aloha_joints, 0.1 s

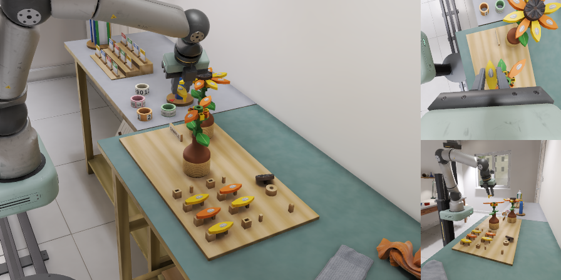R joints 80 30 72 101 -3 69 -92, 477 -121 273, 8 42 -90, 99 -14 2, 24. Torso joints 467. Base. Camera -49 -1157 816, 44 73 -52, 87 -49 5
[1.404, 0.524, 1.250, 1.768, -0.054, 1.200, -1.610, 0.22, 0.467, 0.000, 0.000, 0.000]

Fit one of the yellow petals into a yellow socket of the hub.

[1.326, 0.550, 1.216, 1.727, -0.073, 1.194, -1.572, 0.00, 0.467, 0.000, 0.000, 0.000]
